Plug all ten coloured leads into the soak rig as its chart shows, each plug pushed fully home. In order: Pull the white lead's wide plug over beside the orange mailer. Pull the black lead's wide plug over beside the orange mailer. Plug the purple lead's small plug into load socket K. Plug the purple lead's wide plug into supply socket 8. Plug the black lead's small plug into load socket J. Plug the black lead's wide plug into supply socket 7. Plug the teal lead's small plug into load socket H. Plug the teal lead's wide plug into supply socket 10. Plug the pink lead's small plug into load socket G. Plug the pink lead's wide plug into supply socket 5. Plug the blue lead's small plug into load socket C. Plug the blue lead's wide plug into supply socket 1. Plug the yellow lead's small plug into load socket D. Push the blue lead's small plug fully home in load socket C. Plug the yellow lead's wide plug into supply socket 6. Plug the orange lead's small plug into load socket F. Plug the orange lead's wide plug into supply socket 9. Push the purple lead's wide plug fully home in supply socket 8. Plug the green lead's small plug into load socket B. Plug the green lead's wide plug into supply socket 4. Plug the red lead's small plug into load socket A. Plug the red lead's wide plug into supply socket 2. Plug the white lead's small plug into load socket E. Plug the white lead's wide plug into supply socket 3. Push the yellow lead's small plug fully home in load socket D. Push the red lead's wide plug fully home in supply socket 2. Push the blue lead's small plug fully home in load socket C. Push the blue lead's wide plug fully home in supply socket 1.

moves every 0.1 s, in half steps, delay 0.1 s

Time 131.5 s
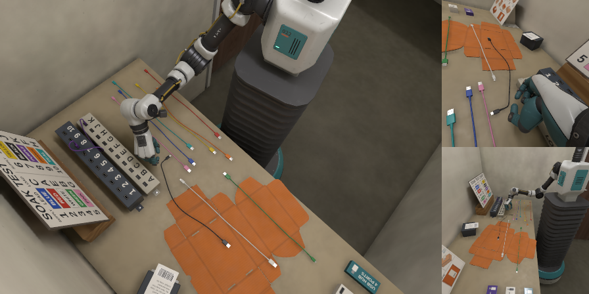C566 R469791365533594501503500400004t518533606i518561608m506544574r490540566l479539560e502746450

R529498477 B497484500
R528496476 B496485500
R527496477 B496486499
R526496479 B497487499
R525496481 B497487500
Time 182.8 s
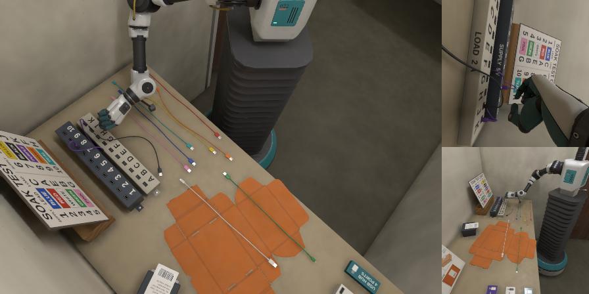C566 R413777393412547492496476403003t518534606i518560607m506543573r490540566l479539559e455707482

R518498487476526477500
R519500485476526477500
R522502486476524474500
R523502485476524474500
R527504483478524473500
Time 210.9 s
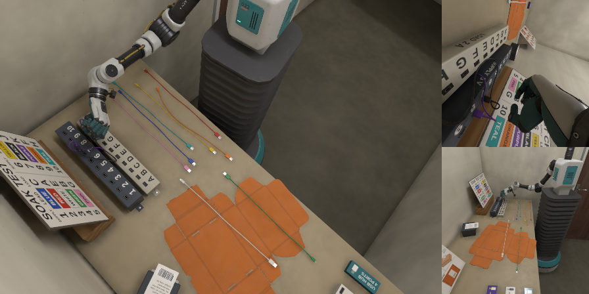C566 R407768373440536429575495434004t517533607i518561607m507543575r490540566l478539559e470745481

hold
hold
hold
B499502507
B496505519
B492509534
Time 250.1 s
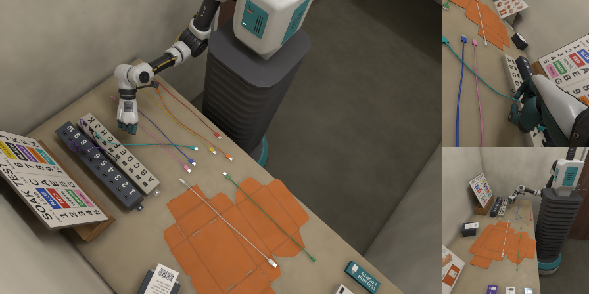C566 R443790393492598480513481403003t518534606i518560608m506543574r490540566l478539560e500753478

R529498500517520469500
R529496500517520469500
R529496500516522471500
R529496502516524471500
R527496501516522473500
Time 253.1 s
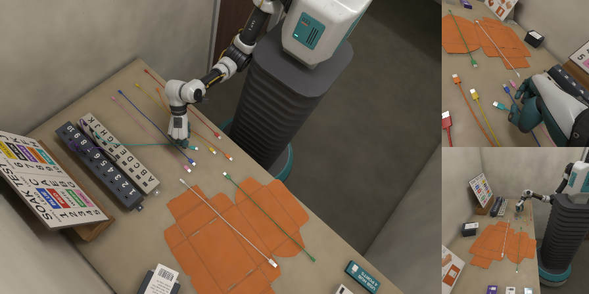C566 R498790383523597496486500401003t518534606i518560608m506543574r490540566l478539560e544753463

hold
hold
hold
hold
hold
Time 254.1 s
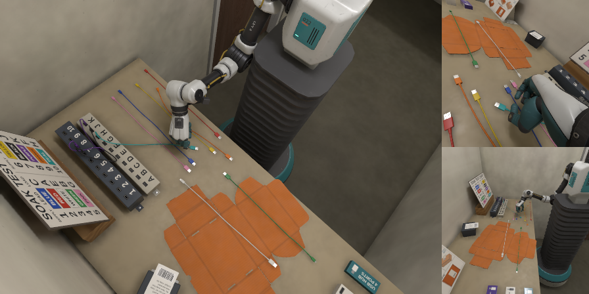C566 R498790383524597496486500401003t518534606i518560608m506543574r490540566l478539560e546753462

R502518499
R503540497
R504554499
R504548499500502500500
R502530501
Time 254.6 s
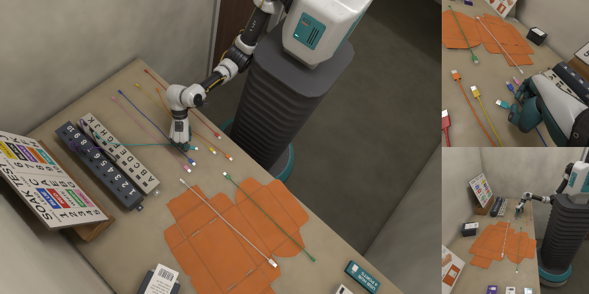C566 R498797383524597497486500401003t518534606i518560608m506543574r490540566l478539560e546754462

hold
hold
hold
R502504499
R502514499
R502520499
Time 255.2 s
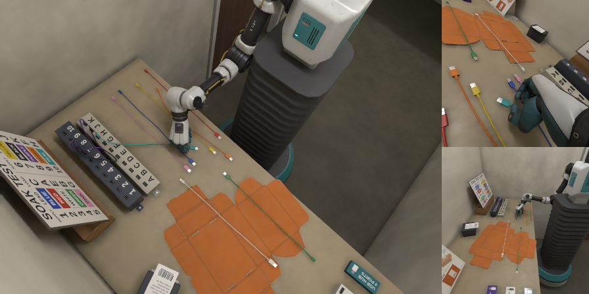C566 R498800383524597496486500401003t518534606i518560608m506543574r490540566l478539560e547754462

R502518501500502500500
R502518501
R504518501
R502514499
R502512499
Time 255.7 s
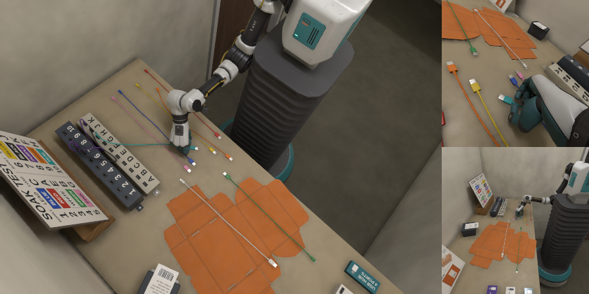C566 R498806383524597496485500401003t518534606i518560608m506543574r490540566l478539560e547754462

R502508499
R502508501
hold
R502504501
hold
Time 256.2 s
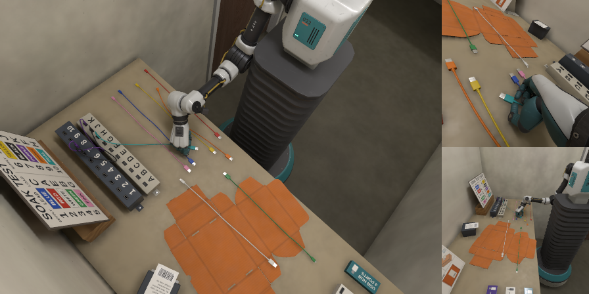C566 R498808383524597496485500401003t518534606i518560607m506543574r490540566l478539560e547754462

Rt499504501i500496501
hold
Ri500495500
Rt500502500i501495500
Ri501495500
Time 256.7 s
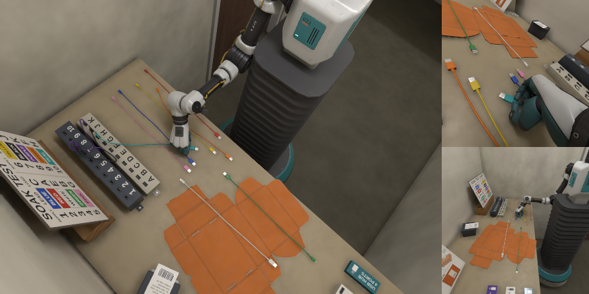C566 R498807383524597496485499401000t518538606i519556608m506543574r490540566l478539560e547754462

Rt500496500i501495500
Rt500499499i500499499
Rt500503499i500496498m500500498r500500498l501500498
Rt501507498i501495497m500500497r500500497
Rm500500497l501500497
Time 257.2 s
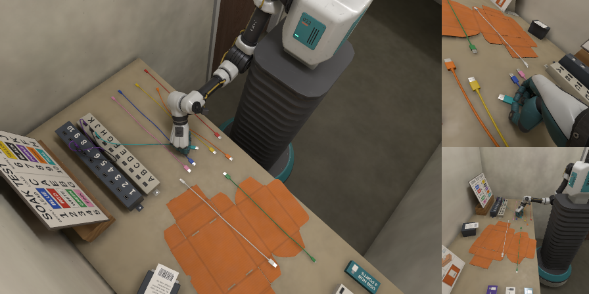C566 R498808382524597496485500401000t518537605i519552607m506543573r490540565l479539559e547754462

R504500501m500500497r500500497
R504492501t500505498m500500497r500500497l501500498
R504484501m500500497l500500498
R502478499m500500497r500500497l500500498
R502470499t500503499i499497499m500500497l500500498
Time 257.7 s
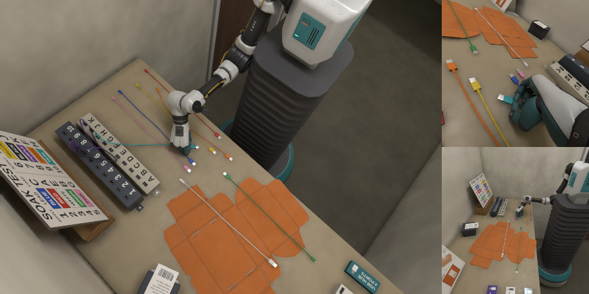C566 R499806383524597496485500401000t518538606i520552607m506543568r491540561l479539555e547754462

R502462501t500502499i499498499r500501498l500501498
R502450501m500501499
R502444501r499502500
R502446499
R502456499
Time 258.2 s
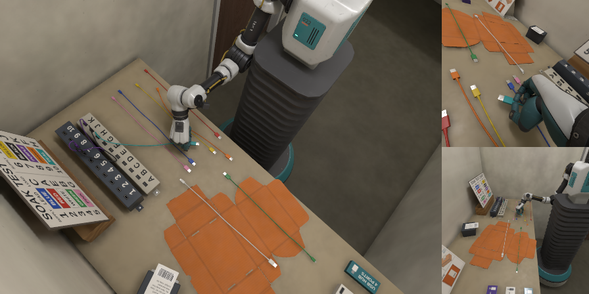C566 R499797383524597496485500401000t517538606i519553608m506544566r490541559l479540553e547754462

R501472498
R500484500
hold
hold
R502498499
hold
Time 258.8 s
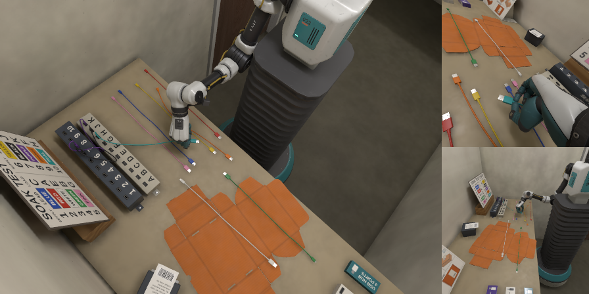C566 R498792383524597496485500401000t517538606i519553608m506544566r490542559l479540553e546754462

hold
R502512499
R502528499
R502546501
R502552501
R502550501
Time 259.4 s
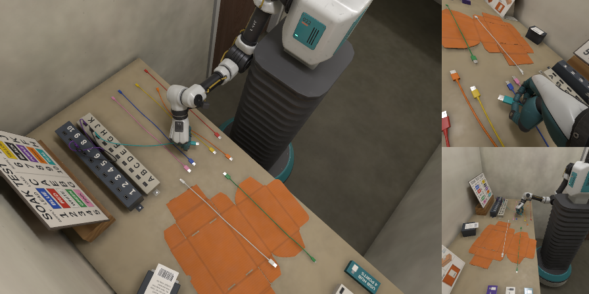C566 R498798383524597496485500401000t517538606i519553608m506544566r490542559l479540553e547754462

R502540501
R502528499
R502520499m500500501r500500501l500500501
Rt500501499i500500499m500500502r500500502
R502502501t500498500i499504500m500501504r500499505l501498503
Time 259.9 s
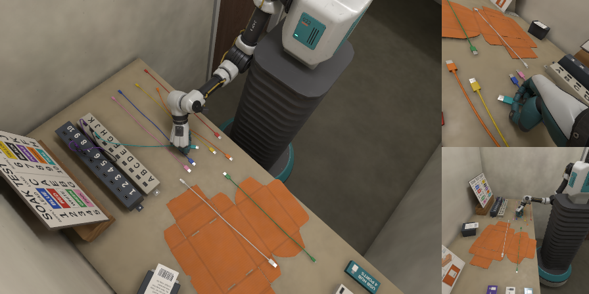C566 R499807383524597496485500401000t517538606i519553608m506544566r490542559l478540553e547754462

Rt500496500i499507500m500501505l501497504
Rt500496501i499507501r500500503l501498503
Ri499504500r500500502l500500502
Rm500500502r500500502
R502490501l500501501
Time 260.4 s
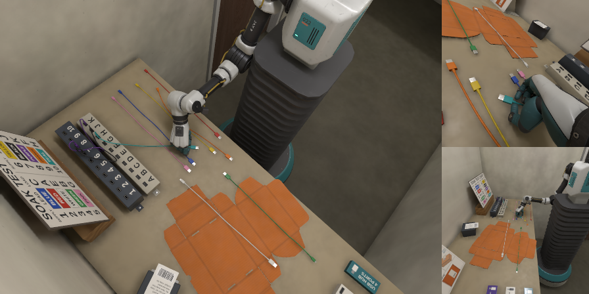C566 R499807383524597496485500401004t517534606i518560608m506545572r490541564l479538558e547754462

R502480501l500501501
R502472499m500499501
R502468499l500500501
R502472499m500499501
R502476501
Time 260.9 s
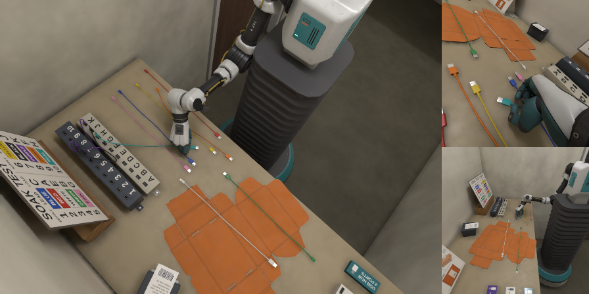C566 R499802383524597496485500401004t517533607i518560608m506544573r490541566l478539559e547754462

R502486501
hold
hold
R502510499500488500500
R502522499500480500500
R502528499502482501500
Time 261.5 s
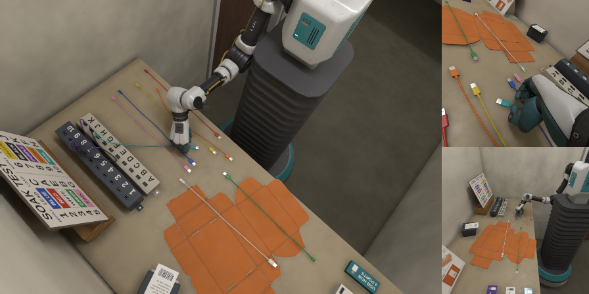C566 R499801383524597497486500401004t517533607i518560608m506544574r490541566l478539559e547754462

R502524501
R502516501500498500500
R502508501
R502502499
hold
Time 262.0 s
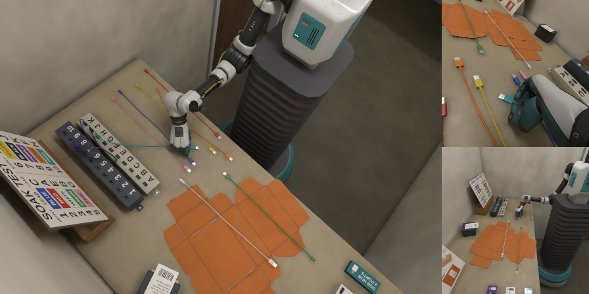C566 R499806383524597499494500400004t517533607i518560608m506544574r490541566l478539559e545753461

hold
hold
Rt500505500i500495500
hold
Ri501495500
Ri501495500
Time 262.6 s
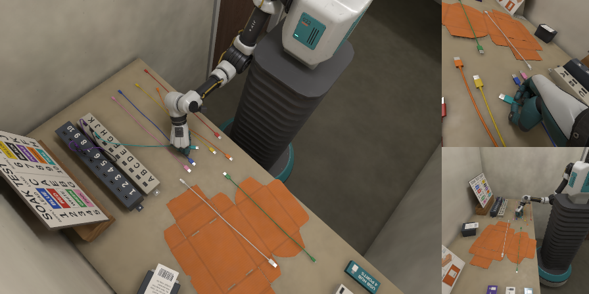C566 R499807383524597499494500400000t517537607i518557608m506544574r490541566l478539559e545753460

Ri501495500
Rt500501500
Rt500504500i500499500
Rt500502498i500498498
Rt501505497i501494497m500500498r500500498l501501498
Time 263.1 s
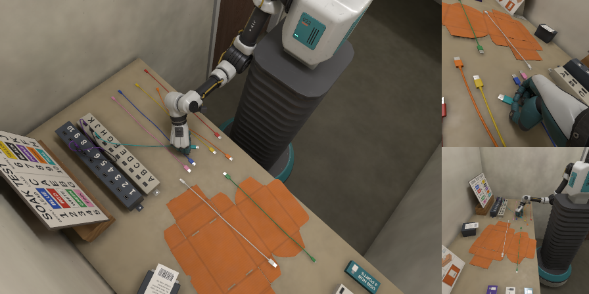C566 R499807383524597499494500400000t517538607i519553609m506544574r490541566l478539559e545753460

Rt501507495i501492495m500500497r500500497
Rt501507496m500500497l501501497
R502494501m500500497r500500497
R502490501m500500497r500500497l500500498
R502482501m500500497l500500498
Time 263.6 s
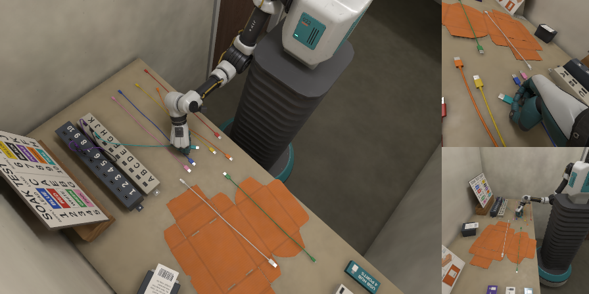C566 R499806383524597499494500400000t517538607i519552609m506544571r490541563l479540556e545753460

R502472501m500500497r500500497l500500498
R502460501
R502452501m500500497r500501497l500501498
R502444499
R502448499m500500497r500501498l500501498
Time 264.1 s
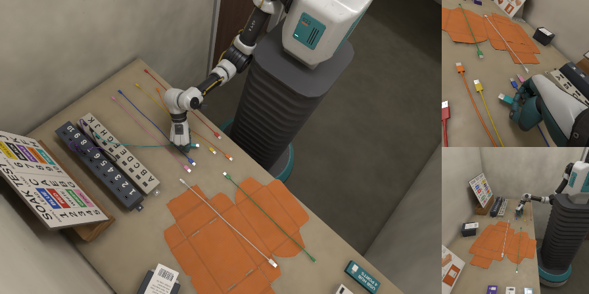C566 R499800383524597499494500400000t517538607i519552609m507544566r490541559l479540554e545753461

R502456499
R502472501m500501498r500501498l500501498
R501484498
hold
R502496499
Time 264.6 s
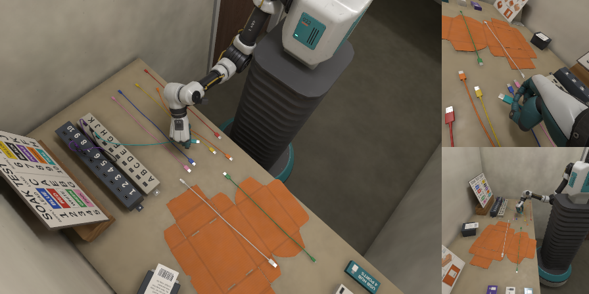C566 R499792383524597499494500400000t517538607i519552609m507545563r490542556l478542551e544753461

hold
hold
hold
R491474489499492510500t501508496i502491495
R478450475496484522500t501509495i502491494r499501500
R464434460493480531500i502490494
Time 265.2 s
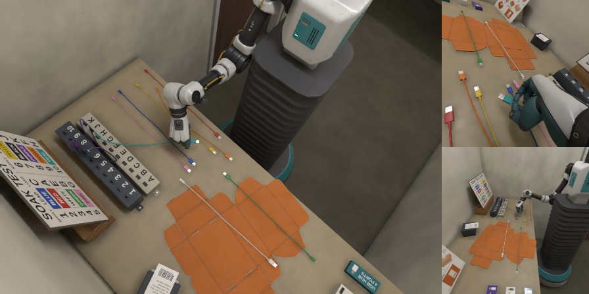C566 R498790382521598499497500400000t517538607i519552609m507545563r490542556l478542551e544753461

R461440455492478533500
R459452450492478533500
R458460445490476533500
R457468443490476533500
R457472441492478533500
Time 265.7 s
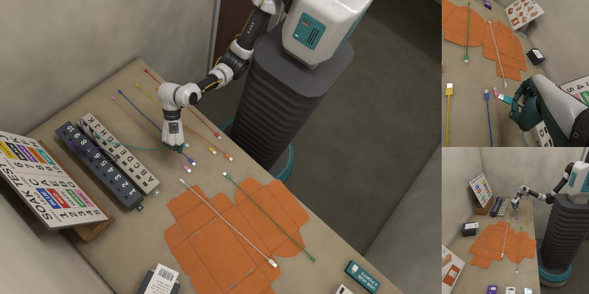C566 R487778370496600494516494401000t517538607i520552609m507545563r490543556l478542551e540749449

R460472440491478535500
R462472438491478535500
R464472441491476535500
R464472441494476534500
R464472441494476534500
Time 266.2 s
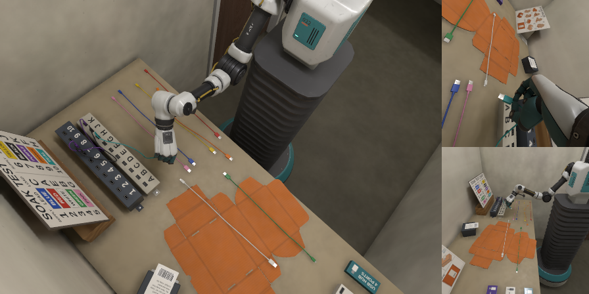C566 R476772356472595484536495407000t517538607i520552609m507545563r490543556l478542551e536742438

R464474441494476534500
R464476439492476533500
R462478438492476533500
R460480440492476533500
R459482444492476533500
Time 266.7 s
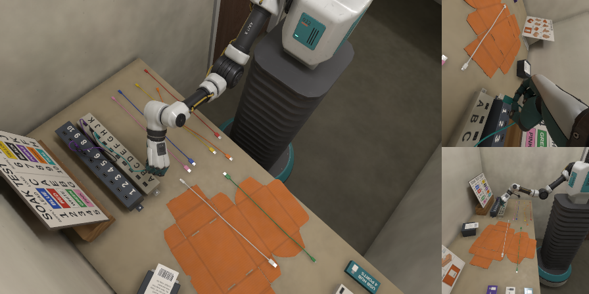C566 R466767341452583472553503416000t517538607i520552609m507545563r490543556l478542551e531733428

R454484446492474533500
R450486451491476535500
R443486462491478535500
R436486476493480536500
R424486510495486530500
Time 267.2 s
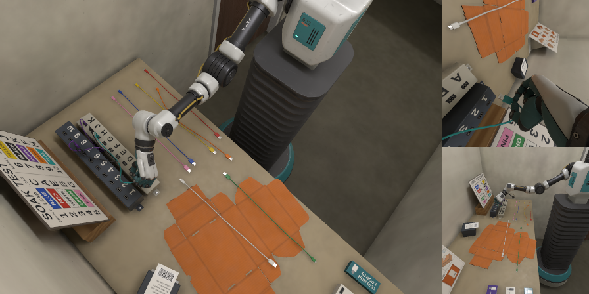C566 R453764329438566457566514427000t517538607i520552609m507545563r490543556l478542551e523720420

R416488542497492522500
R422492564498496512500
R433490570498498506500
R449492566
R460492555
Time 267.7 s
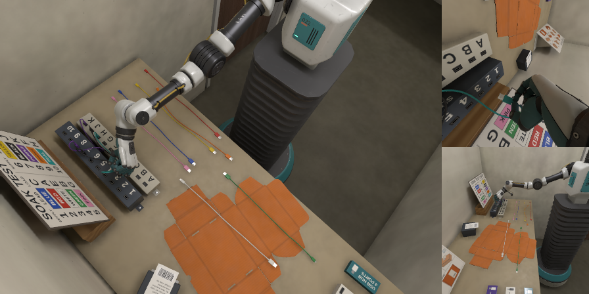C566 R434762339433557452568522430000t517538607i520552609m507545563r490543556l478542551e512712424

R479492533
R493494517
hold
hold
hold
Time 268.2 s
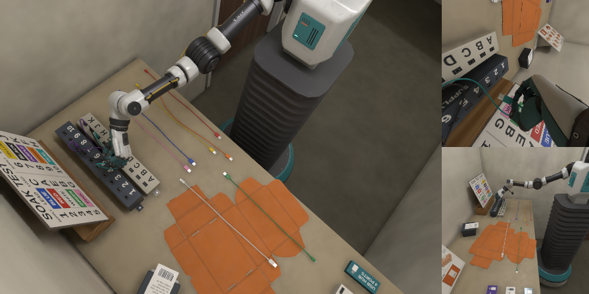C566 R430762345433557452568522430000t517538607i520552609m507545563r490543556l478542551e509713428

hold
R505494504
hold
hold
hold
hold
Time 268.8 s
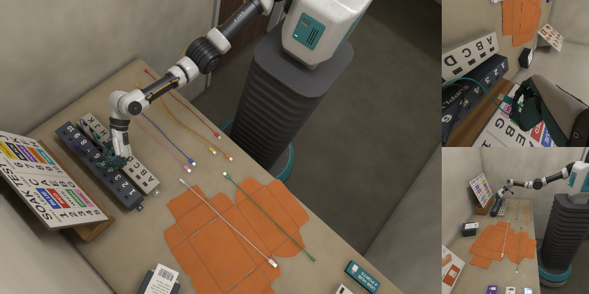C566 R430762345433557453568522430000t517538607i520552609m507545563r490543556l478542551e509713428

R506494500
R508494500 B501498500
R513496500 B502497500
R515498500 B503496500
R515498498 B503495500
R520496498 B503493500
